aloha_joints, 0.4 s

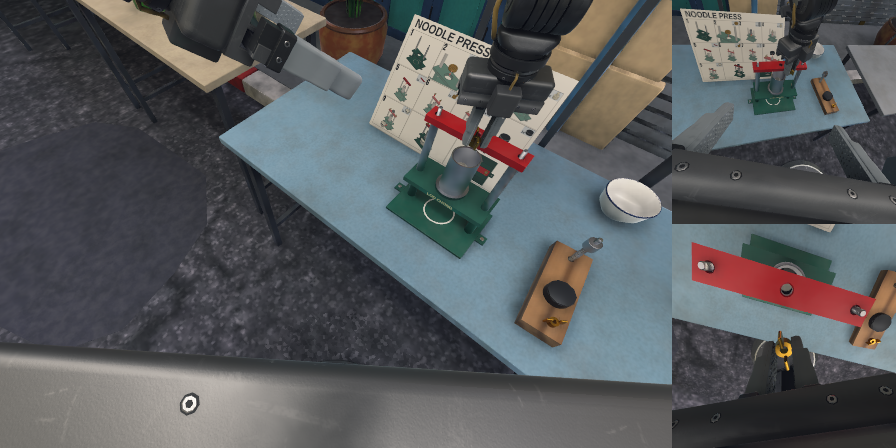R joints 119 25 -116 103 -72 23 -5, 523 -207 302, 0 -1 -100, -17 -99 1, 18. L joints 122 36 -70 138 -62 5 -30, 401 41 512, 38 -67 -64, -86 -50 1, 110. Torso joints 709. Base. Camera 118 4 669, 52 3 -85, 6 -100 0
[2.121, 0.624, -1.227, 2.404, -1.085, 0.085, -0.517, 1.00, 2.084, 0.444, -2.020, 1.802, -1.263, 0.400, -0.088, 0.16, 0.709, 0.000, 0.000, 0.000]

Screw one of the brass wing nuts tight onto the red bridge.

[2.120, 0.623, -1.227, 2.405, -1.084, 0.083, -0.516, 1.00, 2.052, 0.214, -2.113, 1.327, -1.266, 0.554, -0.408, 0.00, 0.710, 0.000, 0.000, 0.000]
